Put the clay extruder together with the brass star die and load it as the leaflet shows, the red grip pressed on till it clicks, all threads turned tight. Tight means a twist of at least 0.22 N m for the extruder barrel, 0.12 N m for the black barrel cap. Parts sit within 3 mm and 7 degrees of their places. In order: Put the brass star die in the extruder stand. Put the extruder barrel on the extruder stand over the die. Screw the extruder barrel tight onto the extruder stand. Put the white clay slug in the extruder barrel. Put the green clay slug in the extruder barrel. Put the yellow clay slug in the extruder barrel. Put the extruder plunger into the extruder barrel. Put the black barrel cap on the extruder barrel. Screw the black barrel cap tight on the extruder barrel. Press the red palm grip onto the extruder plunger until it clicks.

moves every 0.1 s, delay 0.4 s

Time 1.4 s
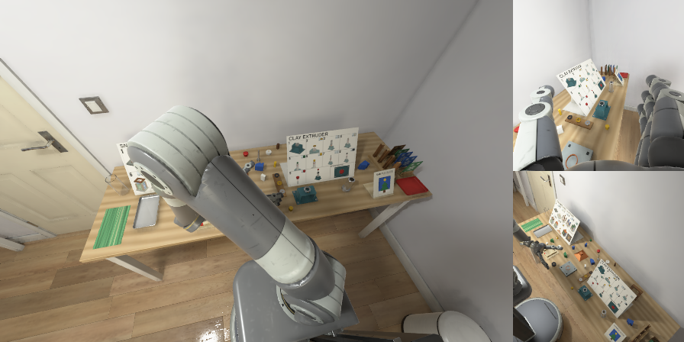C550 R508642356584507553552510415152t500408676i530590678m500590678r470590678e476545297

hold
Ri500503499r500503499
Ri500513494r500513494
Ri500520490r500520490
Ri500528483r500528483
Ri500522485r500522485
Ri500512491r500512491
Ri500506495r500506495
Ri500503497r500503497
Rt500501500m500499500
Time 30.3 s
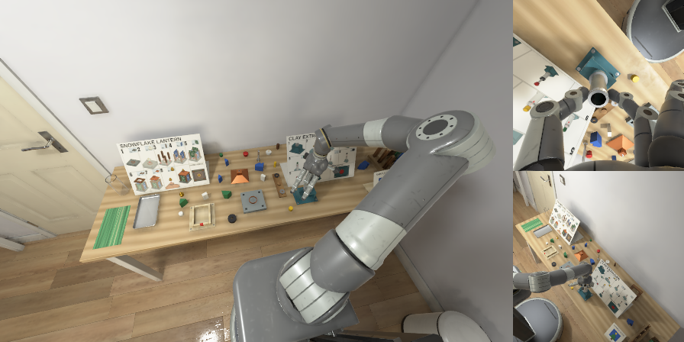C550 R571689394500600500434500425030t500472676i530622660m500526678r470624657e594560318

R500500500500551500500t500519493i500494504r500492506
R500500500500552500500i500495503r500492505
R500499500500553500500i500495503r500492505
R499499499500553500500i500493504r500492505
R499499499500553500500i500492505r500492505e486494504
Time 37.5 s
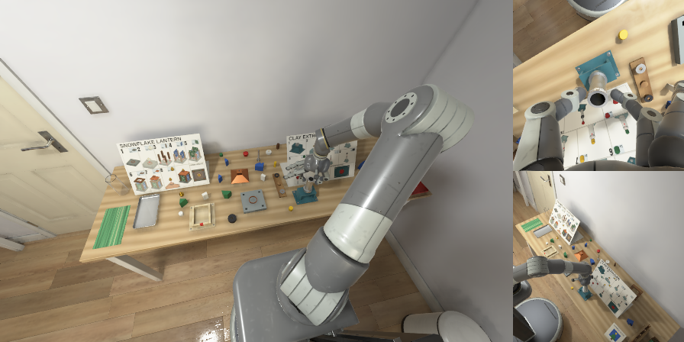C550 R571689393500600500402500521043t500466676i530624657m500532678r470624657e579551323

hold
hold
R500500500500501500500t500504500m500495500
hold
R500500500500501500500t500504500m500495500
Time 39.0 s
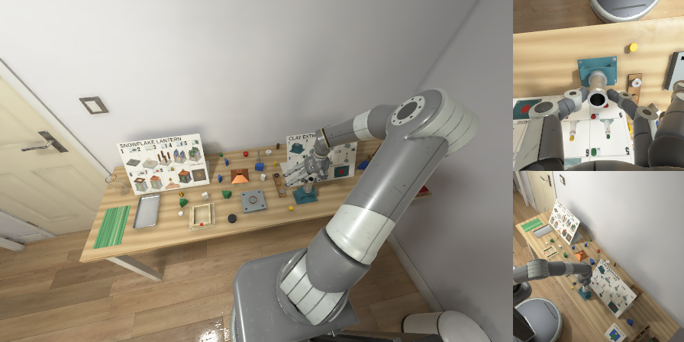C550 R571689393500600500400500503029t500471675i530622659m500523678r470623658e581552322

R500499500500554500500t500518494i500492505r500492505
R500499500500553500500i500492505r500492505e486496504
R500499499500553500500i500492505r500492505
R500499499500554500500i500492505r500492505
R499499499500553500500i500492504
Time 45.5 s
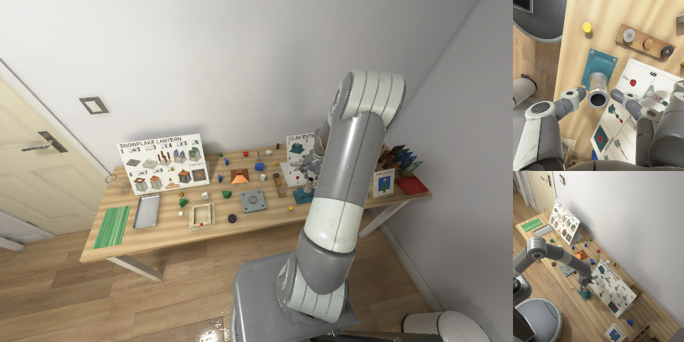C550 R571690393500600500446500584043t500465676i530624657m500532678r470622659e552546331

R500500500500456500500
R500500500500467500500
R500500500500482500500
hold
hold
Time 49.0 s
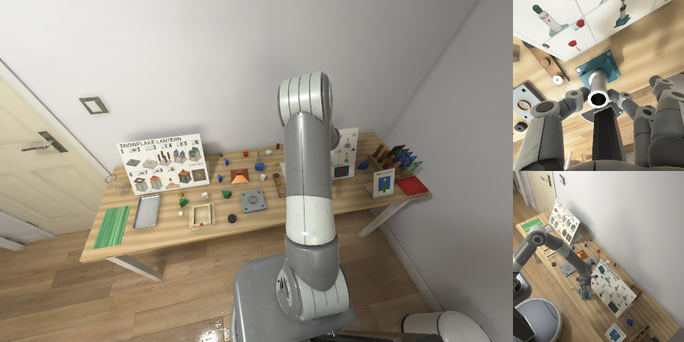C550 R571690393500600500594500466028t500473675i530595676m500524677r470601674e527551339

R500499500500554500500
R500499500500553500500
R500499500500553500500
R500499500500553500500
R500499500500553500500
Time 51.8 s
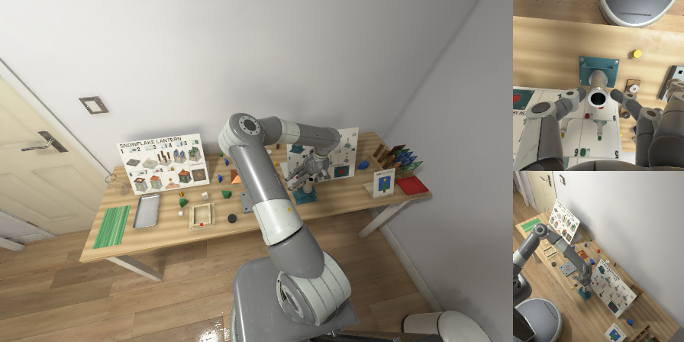C550 R571690394500600500402500478042t500466676i530619662m500532678r470616665e492582349

R500500500500487500500
R500499500500475500500r500502498
R500499499500463500500
R500500499500455500500
R500500500500451500500r500503497
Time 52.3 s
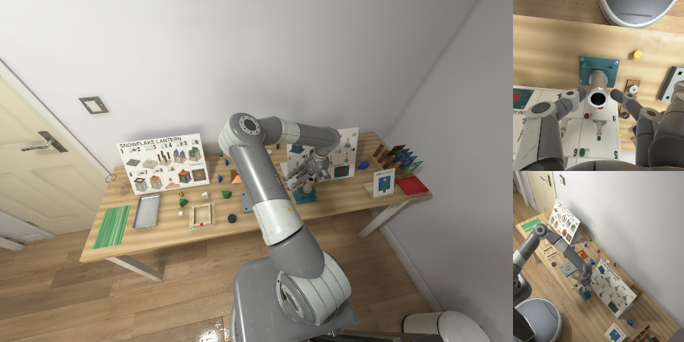C550 R571690394500600500403500474042t500466676i530625657m500532678r470623659e492581349

R500499501500451500500
R500499500500451500500
R500499500500451500500
R500500500500451500500
R500500500500451500500
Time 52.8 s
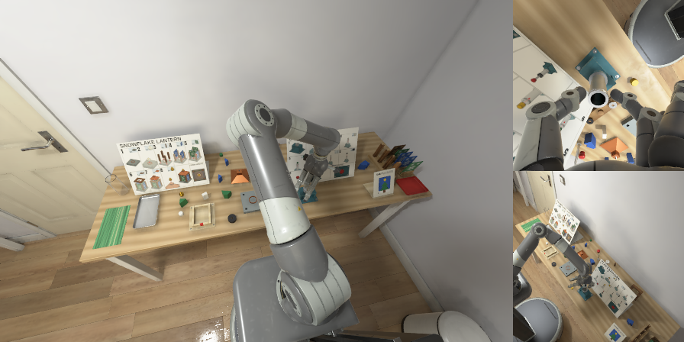C550 R571690393500600500450500413042t500466676i530625657m500532678r470623659e499571347

R500499500500451500500
R500499500500451500500
R500500500500451500500
R500500500500452500500
R500499500500459501500
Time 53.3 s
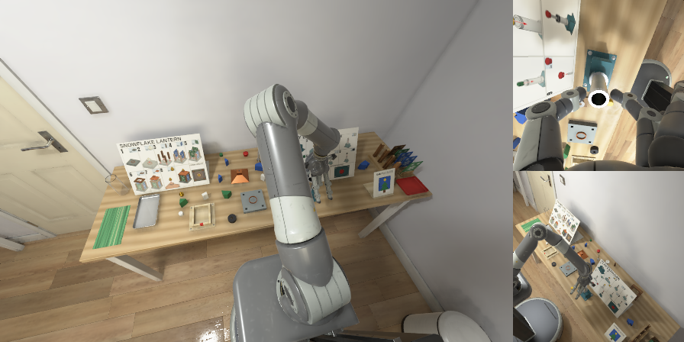C550 R571690393500600500542500409042t500466676i530625657m500532678r470623659e510560344

R500499499500470501500
R500500500500483500500
hold
hold
hold
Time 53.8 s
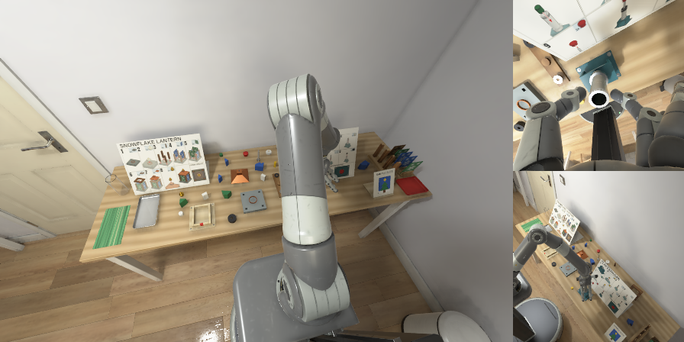C550 R571690394500600500596500473042t500466676i530625657m500532678r470623659e522553341

hold
hold
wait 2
Rt500505500m500495500r500502498
hold
Rt500505500m500495500
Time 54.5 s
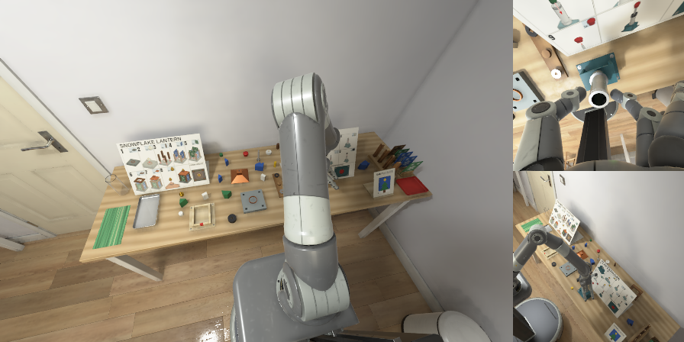C550 R571690394500600500598500482042t500466676i530625657m500532678r470623659e524552340

Rt500505500m500495500
Rt500505500m500499500
R500501500500504500500t500505500
R500501499500522500500t500504499i500499501m500493498
R500500499500541500500t500510496i500494505m500481493r500499500
R500500500500550500500t500517493i500493506m500471488r500496504
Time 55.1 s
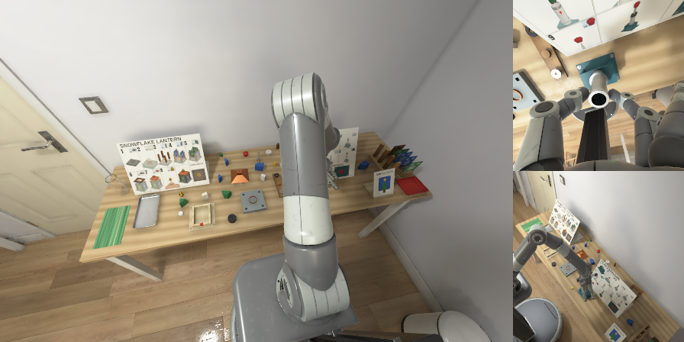C550 R571690394500600500598500482033t500471676i530625657m500527678r470622660e524552340

R500500501500547500500t500518493i500492506m500471488r500493506
R500499501500529500500t500518493i500492506m500471489r500493505
Ri500492506r500493505
Ri500492505r500493504
Ri500492505r500493504
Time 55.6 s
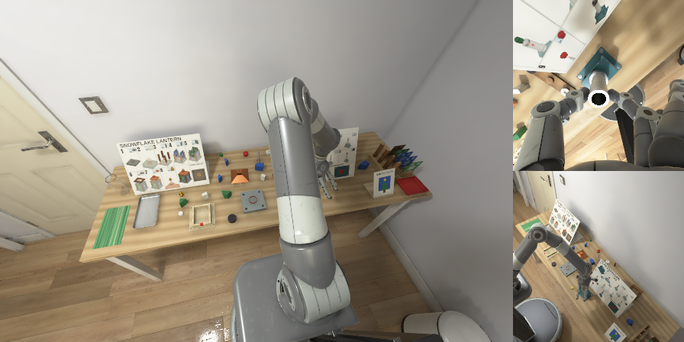C550 R571690393500600500570500428027t500474675i530619662m500525677r470617663e518555342

R501499500500501500500t500514495i500495503m500478492r500496502
Rt500505499i500502499m500492498r500502499
Rt500499500i500505497m500501500r500505497
Rt500498500i500505497m500502500
R500500500t500497500m500503500r500502499
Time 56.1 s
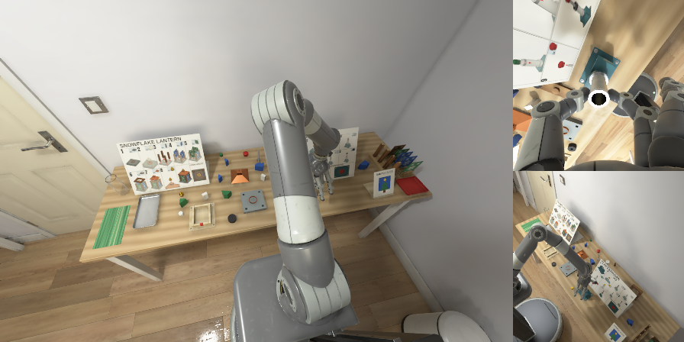C550 R571690393500600500557500418027t500474675i530607670m500525678r470606671e514558343

Rt500496500m500503500
Rt500494500i500507495m500505500r500507495
Ri500510493r500510492
Rt500497500i500510492m500502500r500510492
Ri500506494r500508493
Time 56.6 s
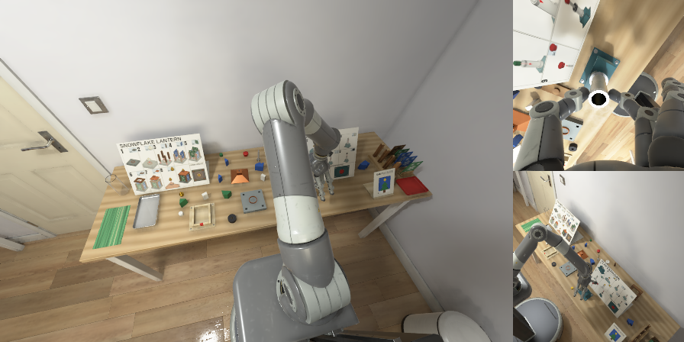C550 R571690393500600500557500418034t500471676i530611667m500528678r470611668e514558343

Ri500504496
Ri500503497r500503497
Ri500503497
hold
Ri500503497
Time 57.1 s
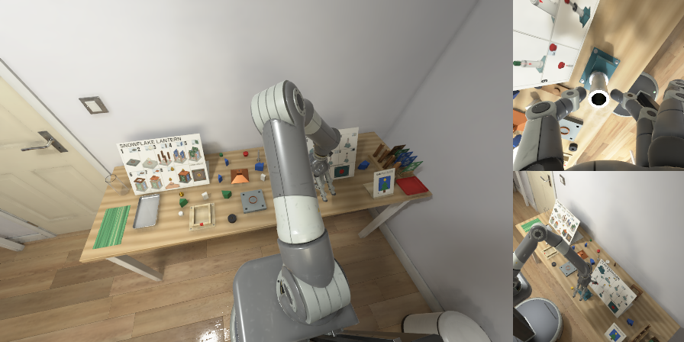C550 R571690393500600500557500417042t500466676i530619662m500532678r470622659e514558343

R500500500500498500500i500503497
R500500500500489500500
R500500500500479500500
R500500500500469500500
R500498500500464500500i500506495
R500493500500473500500
R500486500500484500500
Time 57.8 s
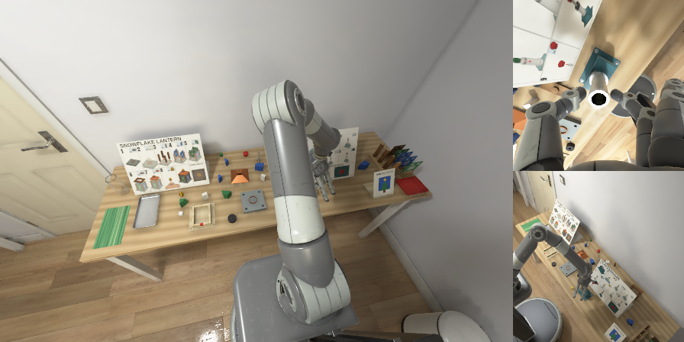C550 R571690393500600500562500422042t500466676i530616664m500532678r470624657e515557343

R499482499500488500500i500505496
R498480499501488500500i500505496
R491480499501487500500i500505496
R481481498502486500500i500504496
R470483497503485499500i500503497
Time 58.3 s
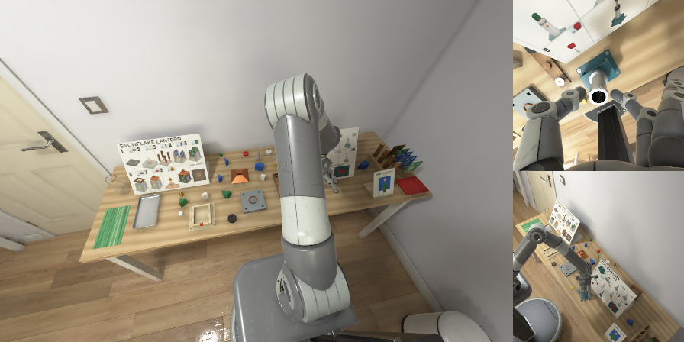C550 R571688393500600500592500460042t500466676i530618663m500532678r470624657e521552339

R463484497504483499500
R459486496504482500500
R458487496503482500500
R458489496503483501500
R459491495503483501500
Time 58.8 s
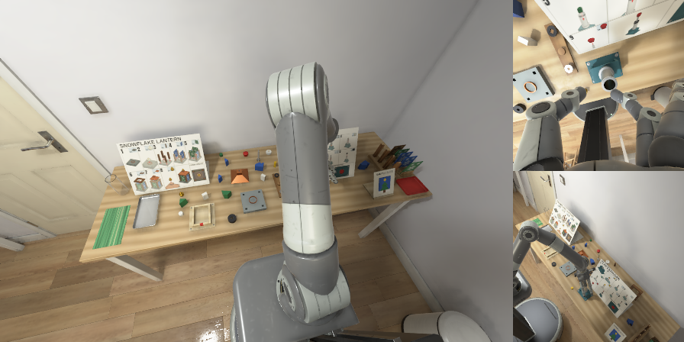C550 R563677393500600504599500487042t500466676i530623658m500532678r470624657e520543329

R461494495503482501500
R463496495503482502500
R464497495503482502500
R465499494503482502500
R466500494503482502500
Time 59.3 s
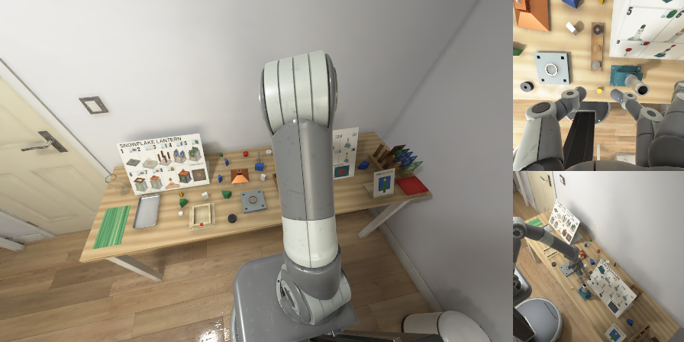C550 R540670391498599511598500521042t500466676i530625657m500532678r470624657e517534315

R467502494503482502500
R468503494502482503500
R469504493502482503500
R469505493502483503500
R469506493502483503500
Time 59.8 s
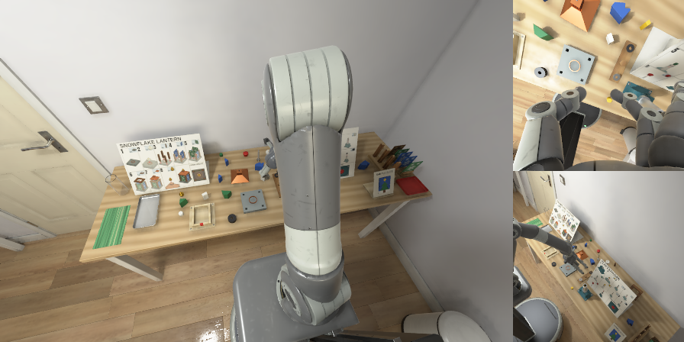C550 R520669388491598515584499554042t500466676i530625657m500532678r470624657e517531308

R469506493502482503500
R469506493502482503500
R467506493502482504500e497503506
R466506492501482504500
R465506491501482504500
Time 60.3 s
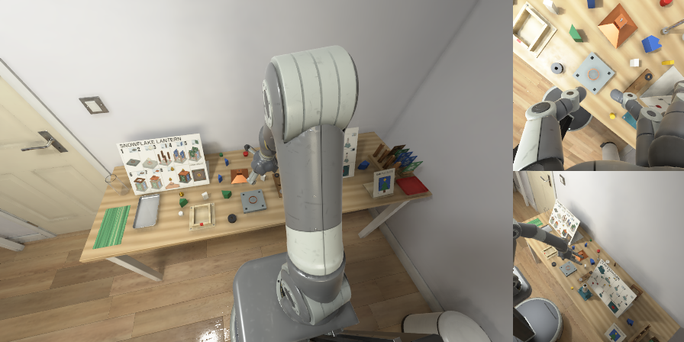C550 R504671385483597515564500577042t500466676i530625657m500532678r470624657e518530308

R464506491501482504500
R463506491501483505500
R462506491500483505500
R461506490500482505500
R459507490500482505500
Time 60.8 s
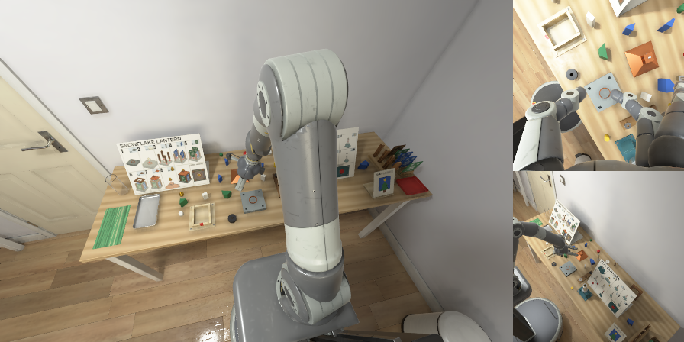C550 R484675380472596509530500595042t500466676i530625657m500532678r470624657e516532312

R458507489500483505500
R457507489500483505500
R458508490499483505500
R459509491498482505500
R459511492499482505500
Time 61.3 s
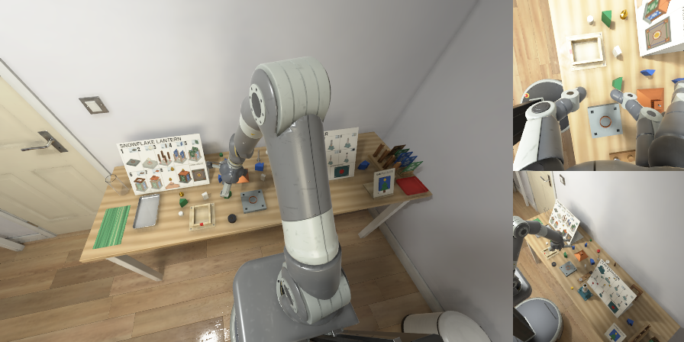C550 R462678374463593498496500600042t500466676i530625657m500532678r470624657e513537319

R460512493499483505500
R461513494498483504500
R462515496498482504500
R463518498498482504500
R464519498498483504500
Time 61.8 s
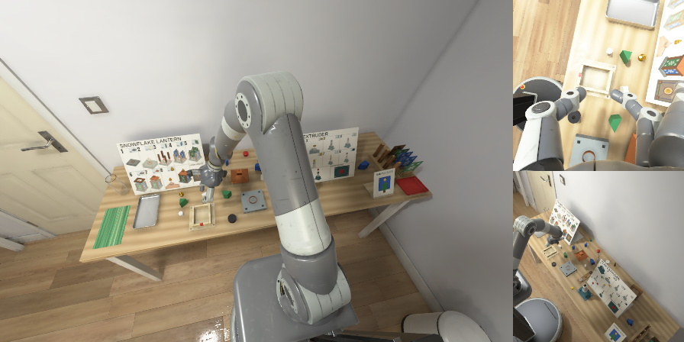C550 R439683369458589483463500593042t500466676i530625657m500532678r470624657e506546329

R466521499498483503500
R467522500498483503500
R470523501497483503500
R475524500497484502500
R484523500499489502500
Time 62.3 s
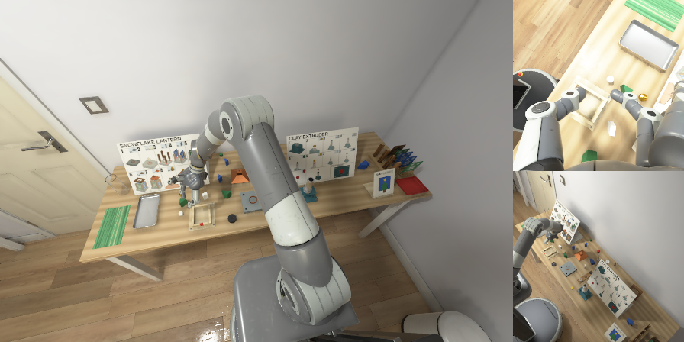C550 R418692366461586465434500575042t500466676i530625657m500532678r470624657e495564340

R492519500500494502500
R498510500500497501500
hold
hold
hold
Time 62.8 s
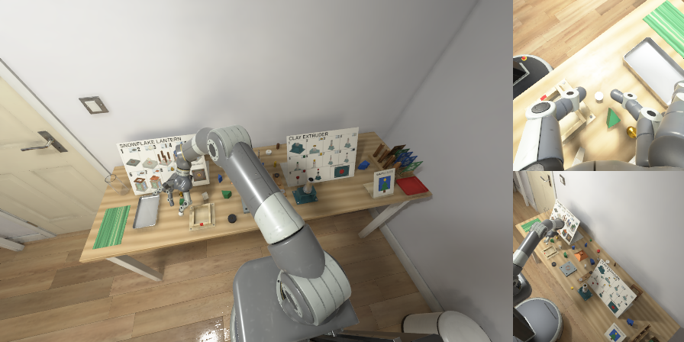C550 R404705366471582451414500551042t500466676i530625657m500532678r470624657e483589347

R502511501t500501500m500499500
R502522501t500504499i500498502m500494499r500498502
R502526501t500501500i500501500m500499500r500501500
R500523501
R501519500
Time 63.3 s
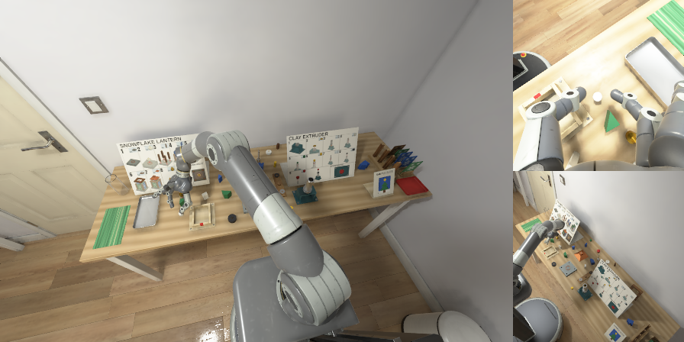C550 R403707366472582450413500549042t500466676i530625657m500532678r470624657e482592348

R500515499e495510499
R500507500
hold
R501500501
hold
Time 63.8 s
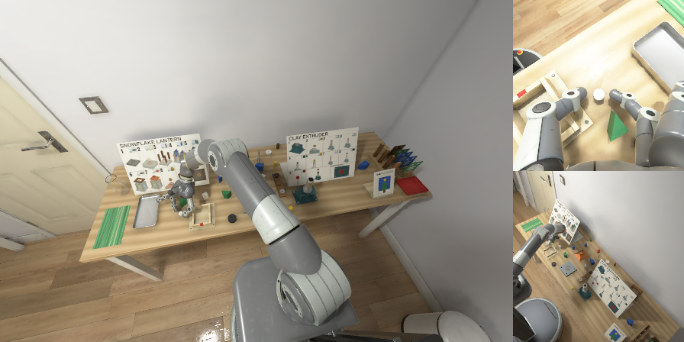C550 R404719366472582450413500549039t500468676i530625657m500530678r470625657e481601349

Rt500504500m500496500
Rt500505500m500495500
Rt500505500m500495500
Rt500505500m500495500
Rt500505500m500495500
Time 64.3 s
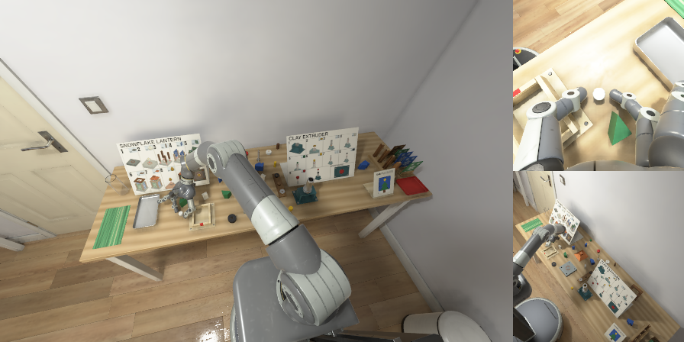C550 R403721366472582450413500549040t500467676i530624657m500530678r470625657e480602349

Rt500505500m500495500
Rt500505500m500495500
Rt500505500m500495500
Rt500501500m500498500
Rt500503499i500498502m500494498r500496503
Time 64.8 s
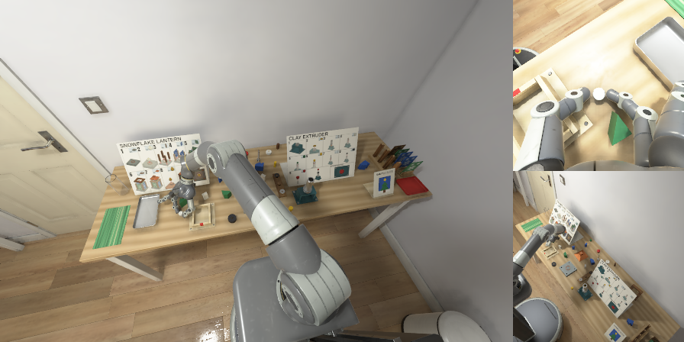C550 R404721366472582450413500549026t500474676i530624657m500523678r470625657e480602349

Ri500495505m500494497r500493506
Rt500505498i500493506m500492497r500493506
Ri500493505m500493498r500492506
Ri500494505r500492506
Ri500495504r500492506
R500498500i500494504r500492505
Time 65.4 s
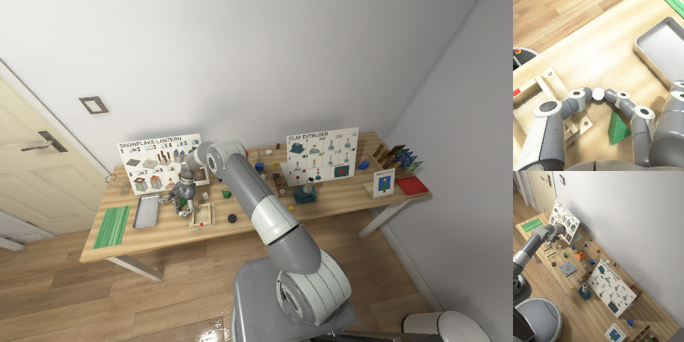C550 R404721366472582450413500549020t500477676i530621661m500520678r470620660e480602349

R501489500500498500500i500499501r500494504
R503479500500494500500
R509471502500489500500i500499500r500497502
R517469503500484499500i500500499
R525470504499482499500
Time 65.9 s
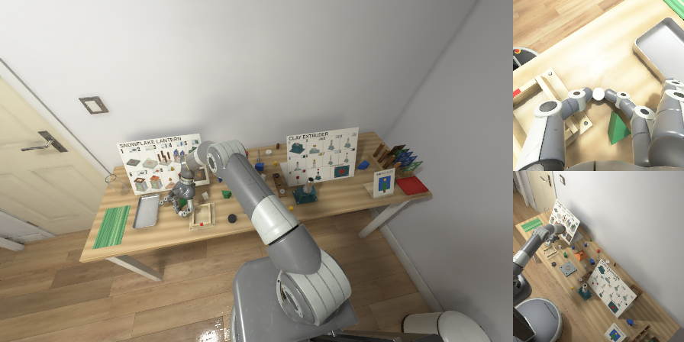C550 R404721366472582450413500549019t500478676i530611668m500520678r470610669e480602349

R530471504499481499500
R534472505499481499500
R537472505499481499500
R539474505499481499500
R540476506499481499500
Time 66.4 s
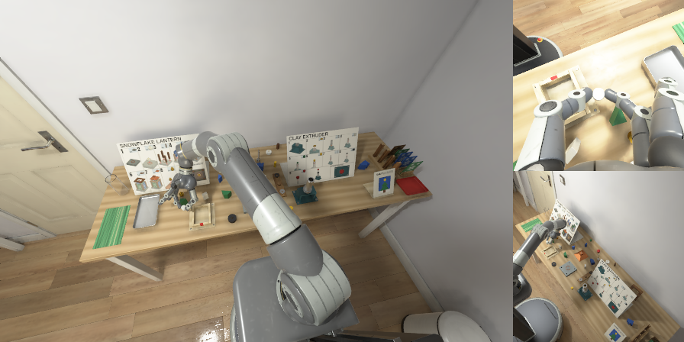C550 R411707367483582446404499529019t500478676i530608670m500520678r470606671e481594348

R541478506500480499500
R541479506500481499500
R541480505499481499500
R541481506499481499500
R541483507499481499500
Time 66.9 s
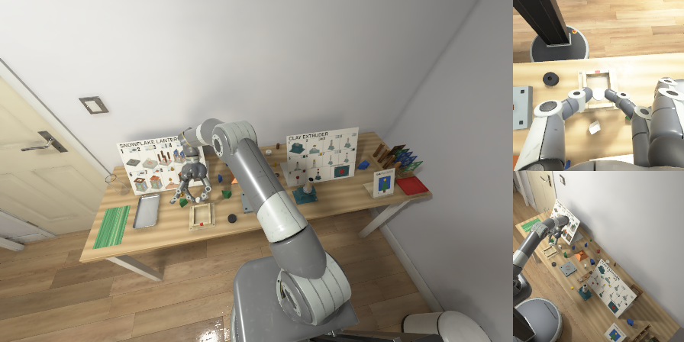C550 R431692370503582443400499494019t500478676i530608670m500520678r470606671e487584348

R541485506500480498500
R541486506500480498500
R541486507500481499500
R542487507500481499500
R542488507500481499500
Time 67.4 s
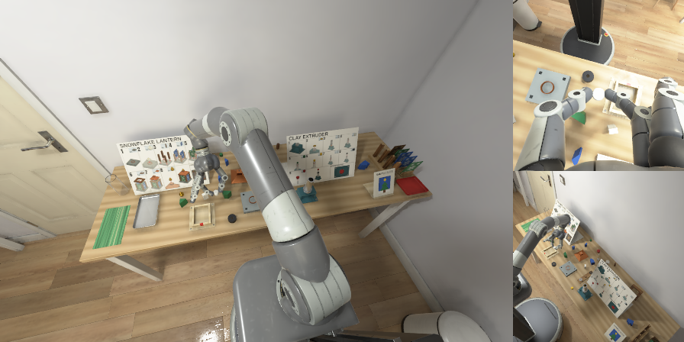C550 R456681374524582449410499456019t500478676i530608670m500520678r470606671e494573346

R542489507499481499500
R543489507499481499500
R544489507500481499500
R544488507501481499500
R544488507500481499500
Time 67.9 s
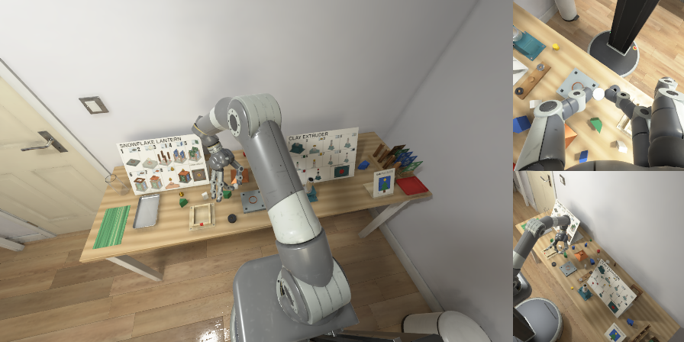C550 R479674378541582461431500428019t500478676i530608670m500520678r470606671e500562342

R546489507500481499500
R547490507500481500500
R548489507500482500500
R548490507500482499500
R548492507500481499500
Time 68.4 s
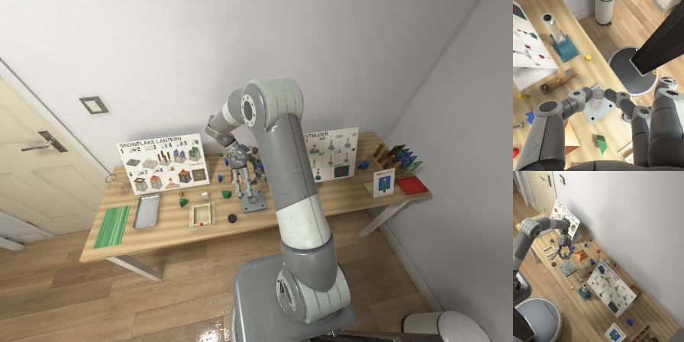C550 R503668382553582477461500408019t500478676i530608670m500520678r470606671e509550335

R546495507500481500500
R544498506501482500500
R541502506501482500500
R539505505500482500500
R538508505500481500500
